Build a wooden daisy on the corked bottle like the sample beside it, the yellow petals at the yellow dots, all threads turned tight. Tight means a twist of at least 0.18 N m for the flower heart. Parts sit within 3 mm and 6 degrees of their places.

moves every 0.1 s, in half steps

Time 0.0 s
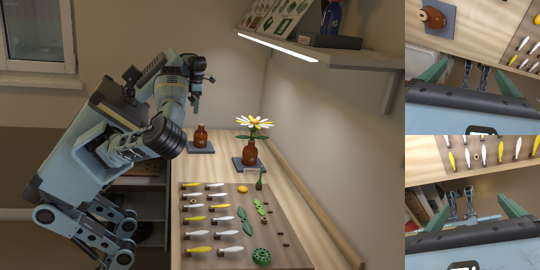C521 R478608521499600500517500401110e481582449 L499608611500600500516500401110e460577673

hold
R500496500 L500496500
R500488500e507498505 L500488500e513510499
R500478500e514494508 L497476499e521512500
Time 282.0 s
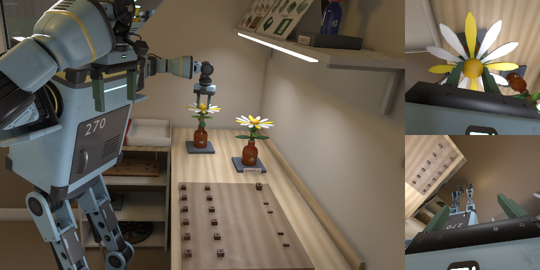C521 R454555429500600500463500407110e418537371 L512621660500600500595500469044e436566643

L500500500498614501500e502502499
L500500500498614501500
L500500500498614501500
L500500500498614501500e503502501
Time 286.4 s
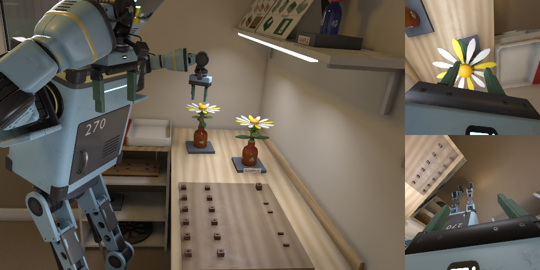C521 R454555429500600500463500407110e418537371 L505608651501600500405500531056e428564643

L472486463e472478496
L484492477
L493496488
L498500497
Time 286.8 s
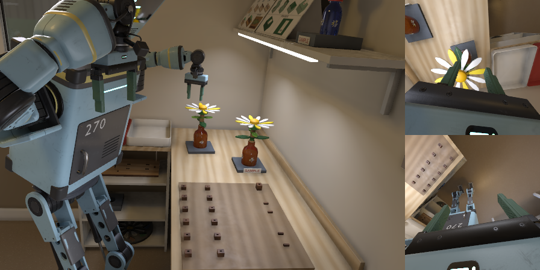C521 R454555429500600500463500407110e418537371 L500605644501600500405500531056e423561642

hold
hold
hold
hold
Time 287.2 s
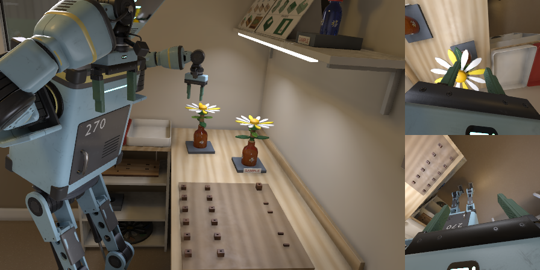C521 R454555429500600500463500407110e418537371 L500605644500600500405500531056e423561642

hold
hold
hold
hold
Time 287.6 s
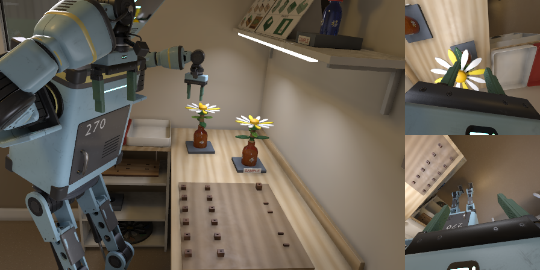C521 R454555429500600500463500407110e418537371 L500605644500600500405500531056e423561642

done
